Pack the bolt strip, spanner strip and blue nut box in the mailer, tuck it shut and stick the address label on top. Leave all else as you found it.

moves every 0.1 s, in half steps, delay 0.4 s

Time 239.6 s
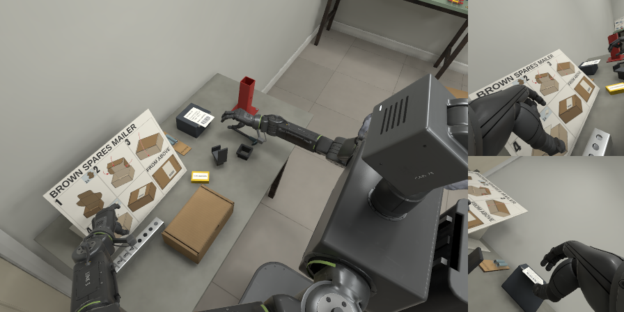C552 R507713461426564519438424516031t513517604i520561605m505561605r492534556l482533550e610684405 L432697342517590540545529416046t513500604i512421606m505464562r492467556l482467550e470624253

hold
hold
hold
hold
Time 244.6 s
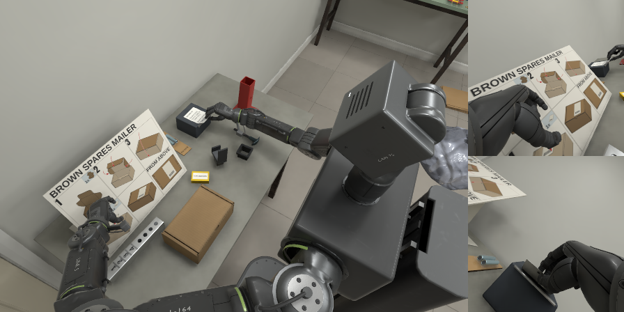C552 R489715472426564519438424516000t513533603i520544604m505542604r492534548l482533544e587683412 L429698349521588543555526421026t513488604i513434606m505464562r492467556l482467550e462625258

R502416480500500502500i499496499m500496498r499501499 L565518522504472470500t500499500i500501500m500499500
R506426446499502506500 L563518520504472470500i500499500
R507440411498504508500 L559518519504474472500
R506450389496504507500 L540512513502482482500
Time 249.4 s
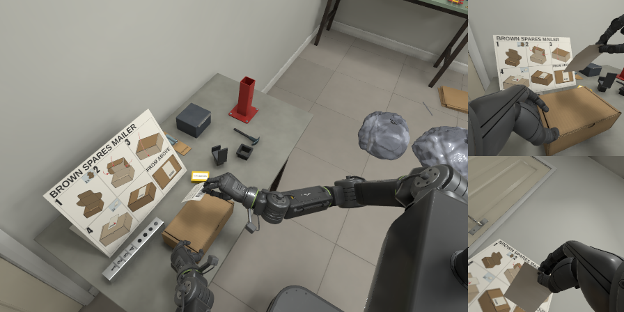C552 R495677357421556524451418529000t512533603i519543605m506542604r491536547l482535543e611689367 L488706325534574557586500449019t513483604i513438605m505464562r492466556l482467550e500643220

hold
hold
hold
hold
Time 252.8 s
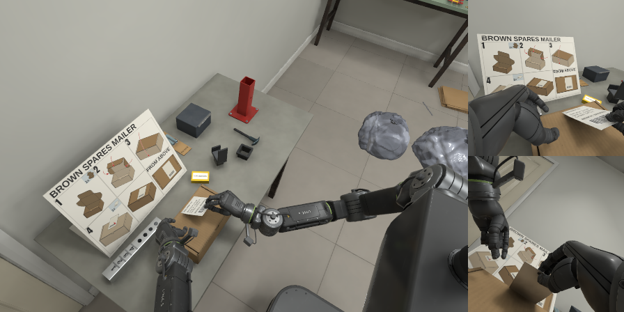C552 R497703357420556523451418530000t512533603i519543605m506542604r491536547l482535543e617695358 L475707343534575557586500449019t513483604i513438605m505464562r492466556l482467550e496640242

R505532497486500479500 L528520539
R502522498491500484500 L523520536
L520518531
L514520519
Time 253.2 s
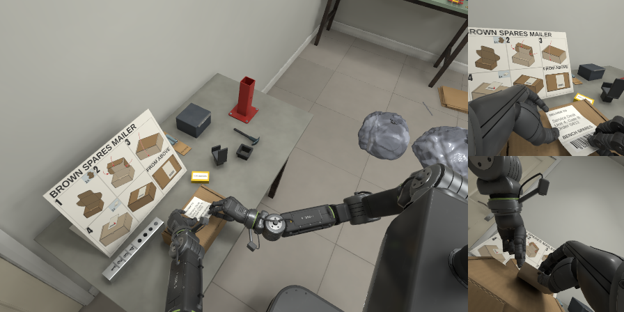C552 R500710355423560521447421532000t512533603i519543605m506542604r491536547l482535543e619695356 L482712353534575557586500449019t513483604i513438605m505464562r492466556l482467550e499646250

L508518510
L503512503
hold
hold
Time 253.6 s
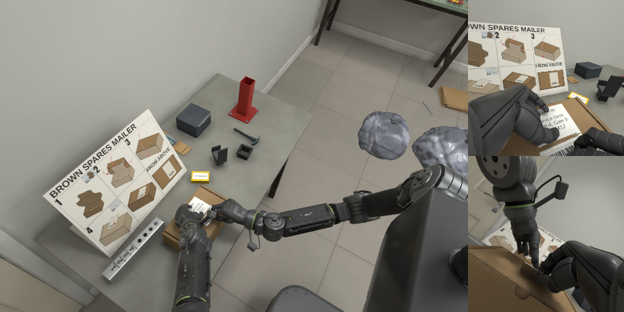C552 R501715355430569518440429537000t512533603i519542605m506543604r491536547l482535543e619695357 L486716360534575557586500449019t513483604i513438605m505464562r492466556l482467550e502650256

R500498500t500506498i500497499m499496499 L502508500t498500500i499500500
Rt500502500i500499500m500499500
R500496500t500499500i500501500m500501500 L502510500i499500500
R500496502t500499500i500502500m500502500 Lt497500500
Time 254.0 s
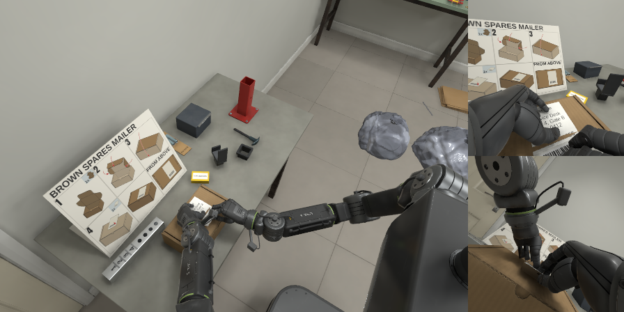C552 R501715355430569518439429537000t512533603i519542605m506543604r491536547l482535543e619695357 L487717361534574558586500449019t514483604i513438605m505464562r492466556l482467550e503652258

R500496502t500498500i500503500m500503500
R500496500t500498500i500503500m500503500
R502496500t500494500i500508500m501507500r500499501l500500501 Lt496499500i498499500
Rt500491500i500509500m500508500l500499503
R504498499t501491500m500507501r500498505
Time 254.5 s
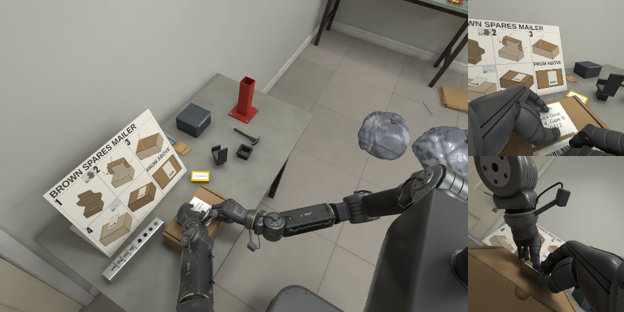C552 R501714355430569518439429537000t512532604i520543605m506543605r491536547l482535543e618695357 L487717361534574558586501449020t514484604i513439605m505464562r492466556l482467550e503652258

Rt501492500r500499504l501498505 Lt495498500
R507498497 L504510499
Rm499501500r500500502l500500502
R507498497r500500502l500500502 Li498498500
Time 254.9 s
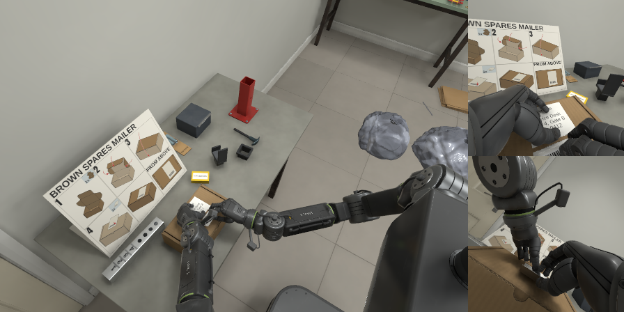C552 R500714355430569518439429537011t512526604i520550605m506550604r491535548l481535544e618695357 L486717362534574558586500449020t514484604i513439605m505464562r492466556l482467550e503652258

R504500499t500503500 Lt495498500
R502500498t500506500r500500502
Rr500500502 Lt495499500
R502500498
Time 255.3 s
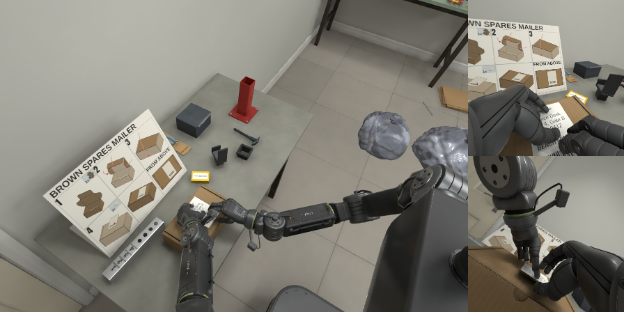C552 R501714355430569518440429537022t513519604i520554605m506554605r491534552l482533548e619695357 L487717361534574558586500449020t514483605i513439605m505464562r492466556l482467550e503652258

Lt494499500
R502500498
R502500498
R502500498 Li499499501
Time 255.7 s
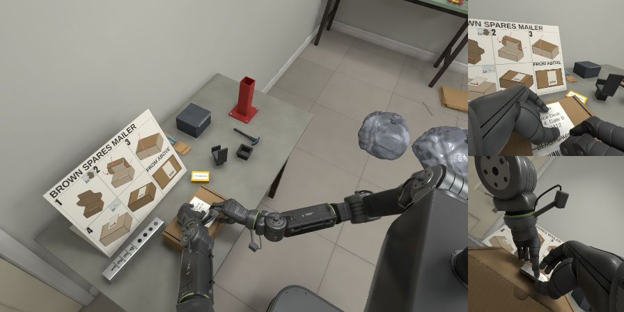C552 R502714354430569518440429537018t513523604i520554605m505554605r491534554l482533550e619695357 L487717361534574558586500449019t513483605i512438605m505464562r492466556l482467550e503652258

R502500498
hold
R502500498
Lt493499499
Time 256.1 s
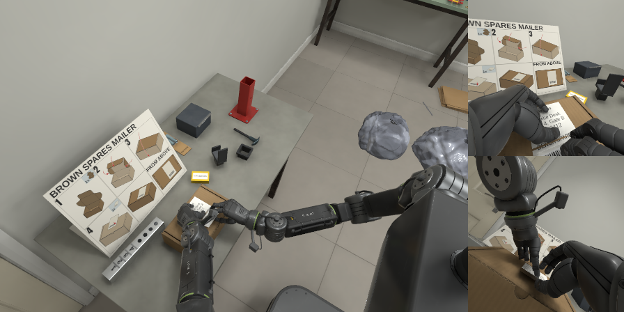C552 R502714354430569518440429537017t513524604i520554605m505554605r491534555l482533550e620695357 L487717361534574558586500449019t513483605i512438605m505464562r492466556l482467550e503652258

R504500499
Re501496506 Li500498500
Lt493499499
R502500500
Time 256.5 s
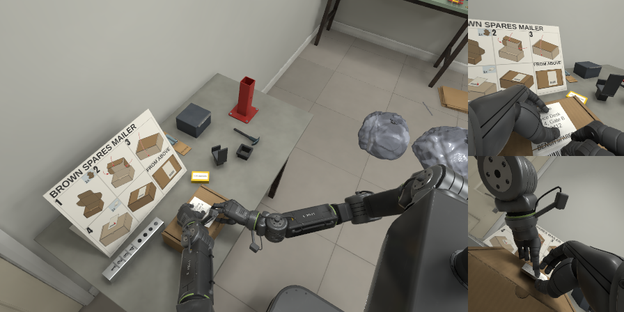C552 R502714354430569518440429537017t513524604i520554605m505554605r491534555l482533550e620695357 L487717361534574558586501449019t513483605i512439606m505464562r492466556l482467550e503652258

Lt493499499
R504500499 Li499498500
Lt492499499
R502500498
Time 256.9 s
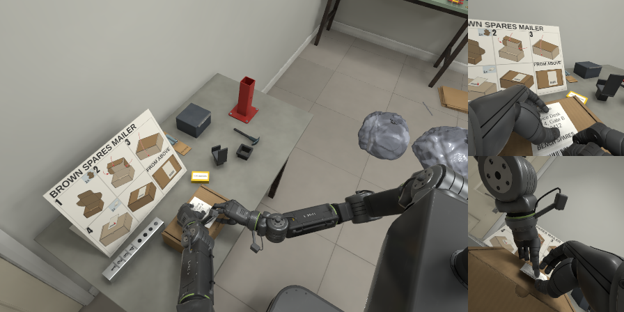C552 R503714354430569518440429537017t513524604i520554605m505554605r491534555l482533550e620695357 L487717361534574558586501449019t513483605i513439606m505464562r492466556l482467550e503652258

R502500498 Li499498500
R502500498
R502500498 Lt492498499
R504500499
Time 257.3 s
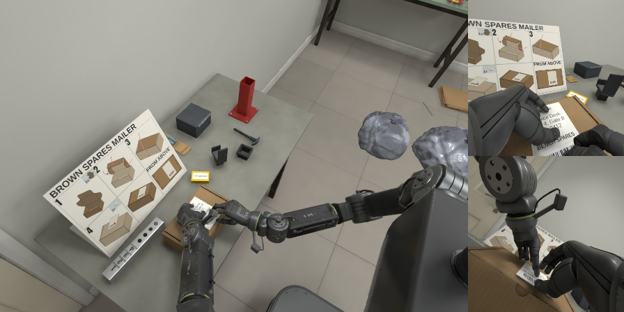C552 R503714353430569518440429537017t513524604i520554605m505554605r491534555l482533550e621695357 L487717361534574558586500449019t513483604i513438605m505464562r492466556l482467550e503652258

R505500497
R507500497
R505500497
R505500497
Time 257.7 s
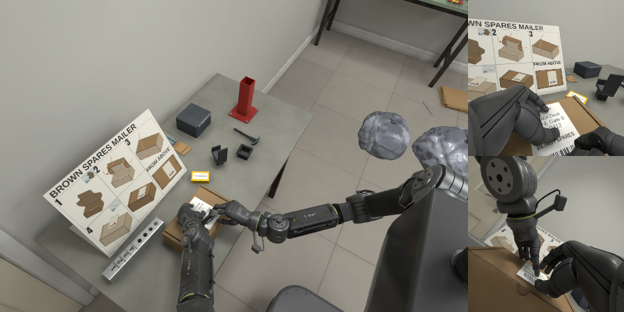C552 R504714353430569518439429537017t513524604i520554605m505554605r491534555l482533550e621695357 L487717361534574558586500449019t513483604i513438605m505464562r492466556l482467550e503652258

R505500497
Lt491498500
hold
hold
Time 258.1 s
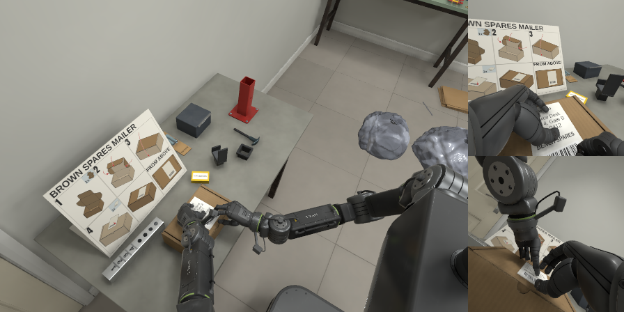C552 R505714353430569518439429537017t513524604i520554605m505554605r491534555l482533550e622695357 L487717362534574558586500449019t513483604i513438605m505464562r492466556l482467550e503652258

Lt491499499i500499500
hold
hold
hold
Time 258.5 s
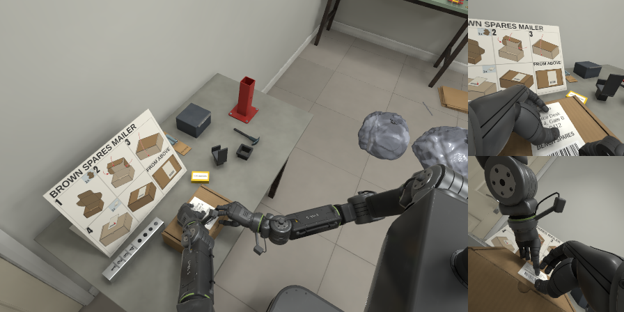C552 R505714352430569518440429537017t513524604i520554605m505554605r491534555l482533550e622695357 L487717361534574558586500449019t513483605i512438605m505464562r492466556l482467550e503652258

Li499500500
R500502500
Lt490499499
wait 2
R522488503 L503500497
R545474512 L506490491
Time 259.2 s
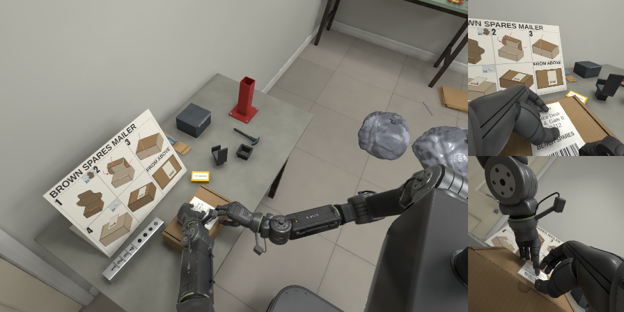C552 R505714352430569518440429537017t513524604i520554605m505554605r491534555l482533550e622695357 L487717361534574558586500449019t513483604i513438605m505464562r492466556l482467550e503652258

R562458534 L517490471i500501500
R570442556e566464563 L529494451t493501499
R573434569e568452576 L526502454
R569436570e564446575 L514508474t498502500
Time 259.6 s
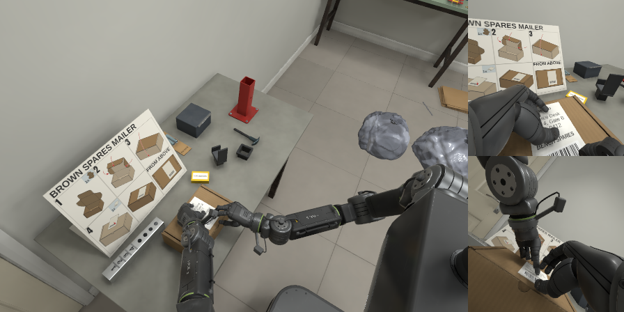C552 R506714352430569518439429537017t513524604i520554605m505554605r491534555l482533550e623695357 L487717361534574558586500449019t513482604i512437605m505464562r492466556l482467550e503652258

R547456549 L506514491t499503500
R521478525 L503516497t500505501
L502516498t501506501
L502512498t501507501
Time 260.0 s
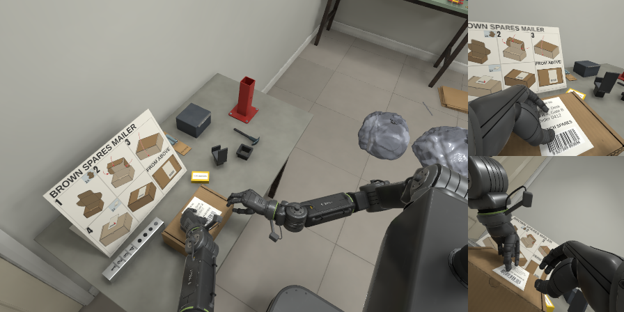C552 R518705361430569518439430537017t513524604i520554605m505554605r491534555l482533550e635690367 L490716355534575558586500449017t506481603i512438605m505464562r492466556l482467550e502654250

L505502503t500507501
L512492509t499508501
L530490523
L542492534e508506528
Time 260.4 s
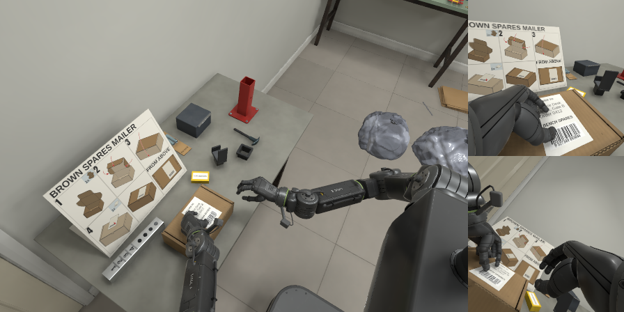C552 R523699367430569517439429537017t513524604i520554605m505554605r491534555l482533550e640685374 L490717354534574558586500449016t510479603i512438605m505464562r492466556l482467550e502654249

L537500528t501498500e511508527
L519508514
L505512503t502496500
L500512498
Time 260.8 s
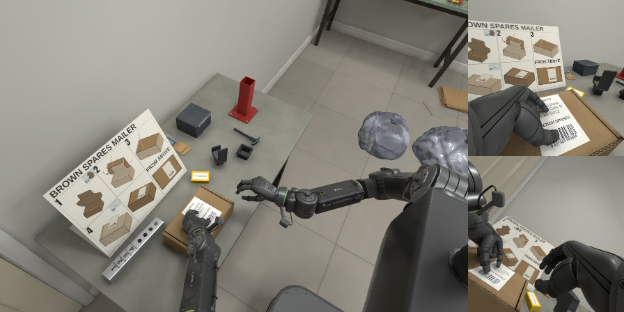C552 R523699367430569518439429537017t513524604i520554605m505554605r491534555l482533550e641685374 L492716356534575557586500449022t511486604i512438605m505464562r492466556l482467550e502655250

hold
Lt499495499i500505499
Lt499489498i501511498m500500498r500500498l500500498
Lt500484496i502516496m500500497
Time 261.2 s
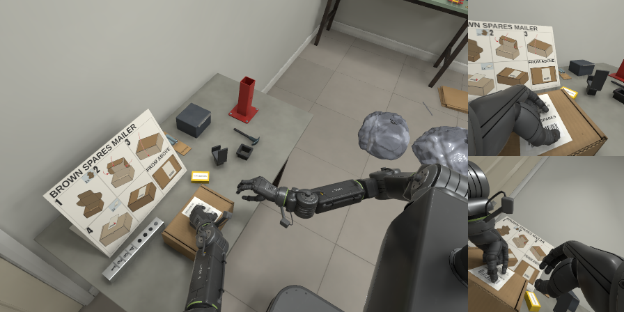C552 R523699367430569518440429537017t513524604i520554605m505554605r491534555l482533550e641685373 L497717360534574557586500449021t513485604i512438605m505464562r492466556l482467550e504656253

Lt499486497r500500497
R502498498 Lt499494499i500505499m500500497l500500498
Lt498502501i499495502m500500497r500500498
Lt496515503i498486503m500500502r500500502l500500501
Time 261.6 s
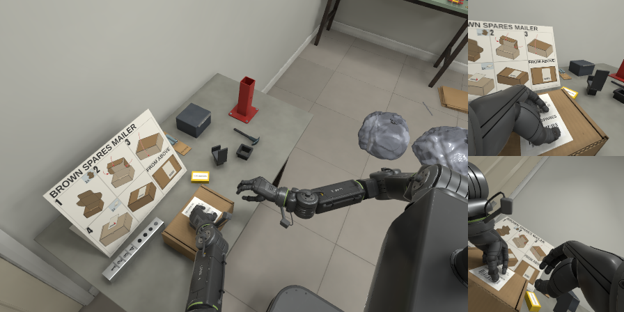C552 R523699367430569518439429537017t513524604i520554605m505554605r491534555l482533550e641685373 L496717360534574558586501449017t514481604i513440605m505464562r492466555l482467549e504657253

Lt496518503i498484503m500501503r500500502
Lt495519503i497483503
Rt500498500i500503500m500502500 Lm500500502r500500502l500500501
R505496503t500492500i500508500m500508500 L501492494t495515500i498485501m500499502l500500501
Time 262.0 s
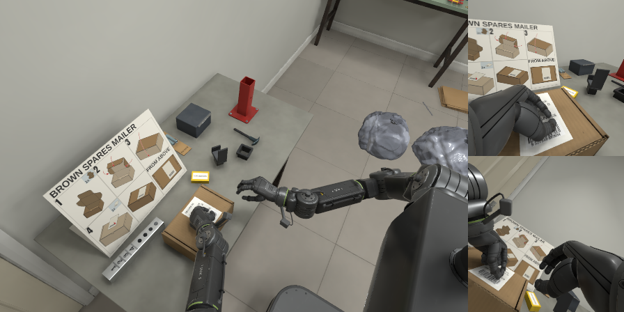C552 R523699367430569518439429537017t513524604i520554605m505554605r491534555l482533550e641685373 L497718360534574558586500449000t516470602i515452602m505464558r492466552l482467547e504657253

R513492507t500487500i500513500m500513500 L500472492t495519498i498479499l500500501
R518486510t500484500i500516500m500516500 L494452470t495518497i499479498
R522482511 L490442443t500505499i501495499
R526480512 L487442417t502495501i501505501
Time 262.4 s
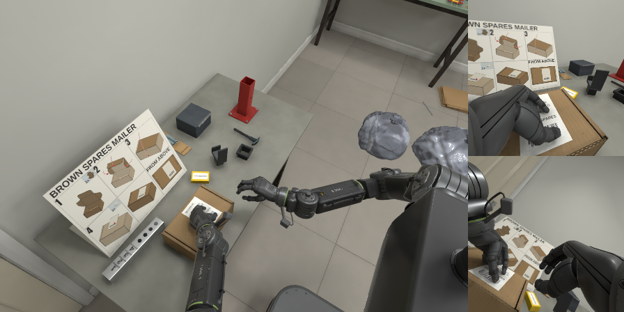C552 R524699367430569518440429537017t513524604i520554605m505554605r491534555l482533550e641685373 L497717360534574558586501449020t515485605i513440605m505465561r492466554l482467549e504657253

R528480514 L485442407t503491501i501509501e476448411
R533478517 L484444402
R536474522 L484446404
R542472525 L486446405
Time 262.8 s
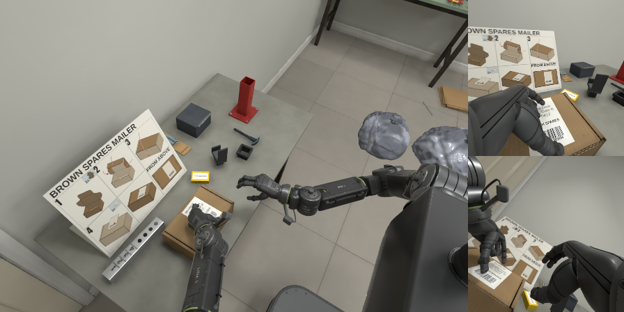C552 R526697369430569517439430537048t513509604i520570605m505570605r491534555l482533550e643682375 L496711356533575558586500449049t510503603i512419604m505464563r492466556l482467550e501652248

R544470526 L486446405500502498500t500499500
R533476519 L491458428
Re512478513 L496478460
R505496503
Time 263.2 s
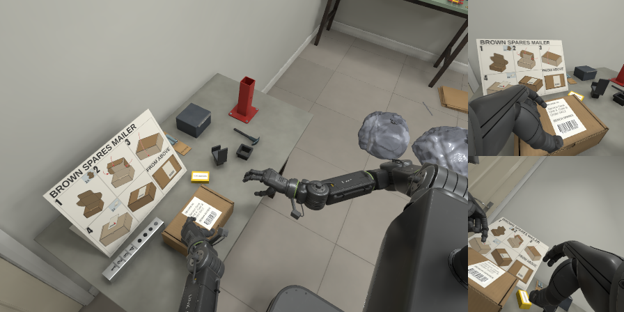C552 R532693373430569517439429537053t513506604i520572605m505572605r491534555l482533550e649678379 L493701339533575558586501450036t513494604i513427605m505464563r492466556l482467550e498644231

hold
L500500498
hold
hold
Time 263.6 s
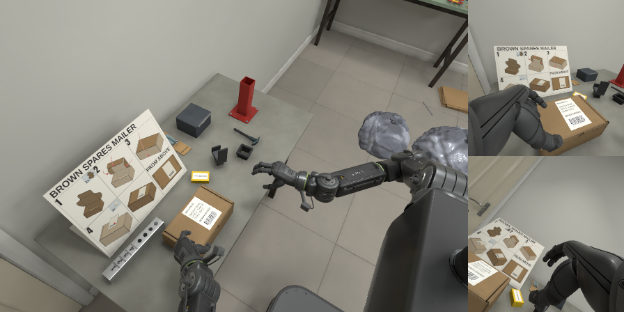C552 R538689376430569517439429537053t513506604i520572605m505572605r491534555l482533550e655671383 L491693326534574558586501449035t512493604i513427605m505464563r492466556l482467550e499637218

R503498497
R503498497 L501498496
R503498497
hold
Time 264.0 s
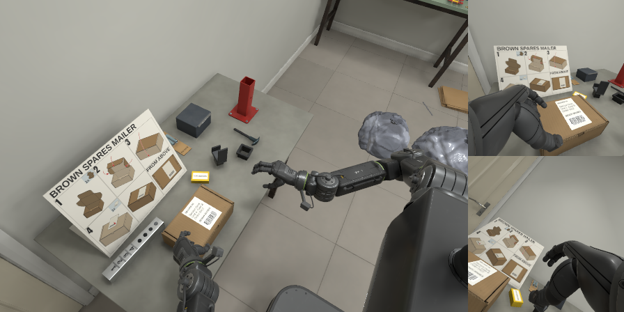C552 R538689377430569518439429537053t513506604i520572605m505572605r491534555l482533550e655670383 L491693326534574558586500449035t512493604i513427605m505464563r492466556l482467550e499636217

hold
L502500498
hold
hold
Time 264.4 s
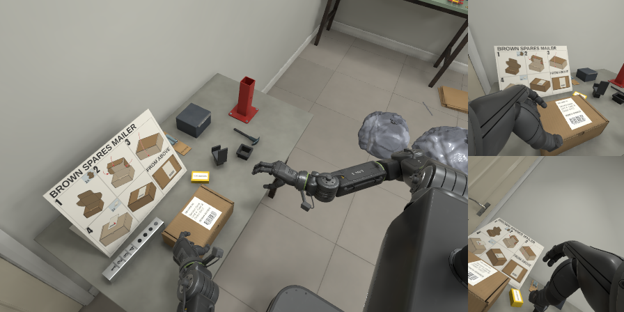C552 R538689376430569518439429537053t513506604i520572605m505572605r491534555l482533550e655671383 L491693325534574558586500449035t512493604i513427605m505464563r492466556l482467550e499636217

hold
hold
hold
hold
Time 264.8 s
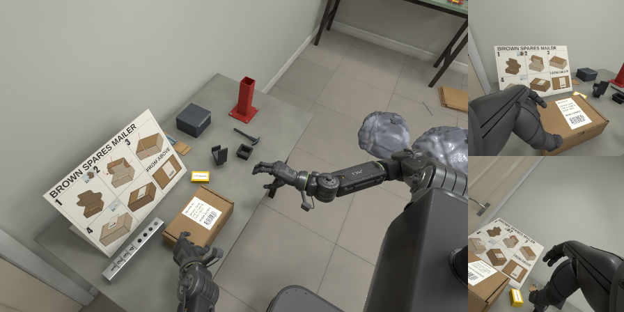C552 R538689376430569518439429537053t513506604i520572605m505572605r491534555l482533550e655670383 L491693325534574558586500449035t512493604i513427605m505464563r492466556l482467550e499636217

hold
hold
hold
hold
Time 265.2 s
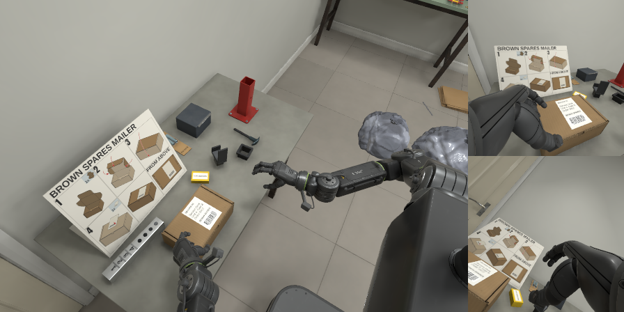C552 R538689376430569518439429537053t513506604i520572605m505572605r491534555l482533550e655670383 L491693325534574558586500449035t512493604i513427605m505464563r492466556l482467550e499636217

done
